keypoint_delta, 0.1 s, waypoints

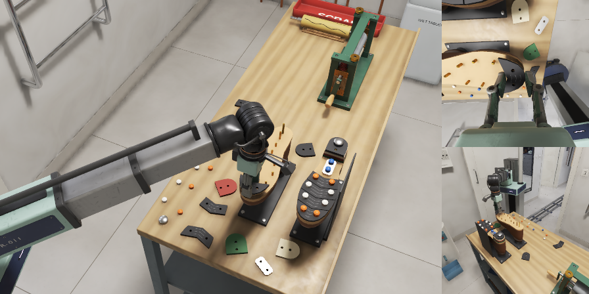R 65 1005 749, 0 100 0, -43 0 -90, 37. Base. Camera 1210, -1 75 66, 100 1 0

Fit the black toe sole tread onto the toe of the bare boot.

R500515500484500466516500534 B500500500
